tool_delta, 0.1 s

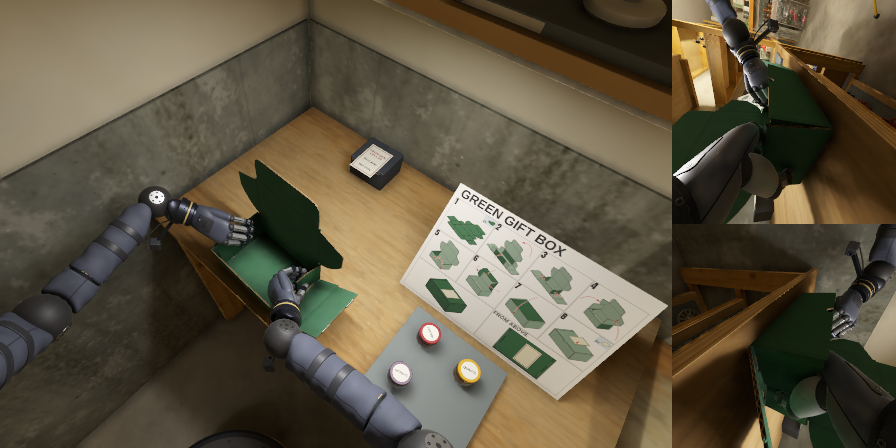R -56 832 382, 54 60 59, -77 8 63, 0, tips 14 39 124, 22 52 126, 4 51 124, -12 46 121, -28 50 109. L -215 819 518, 55 73 41, -73 17 67, 9, tips 15 -37 122, 21 -61 124, 4 -62 124, -13 -62 122, -28 -63 110. Base. Camera 1714, 3 83 56, 100 -3 0

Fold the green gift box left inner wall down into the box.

R504497510501498499500t500527487i497479489m501499500r501495497l500501500 L497503500507500493491t503480492i499510497m500506498r501507497l501504499 B500500500
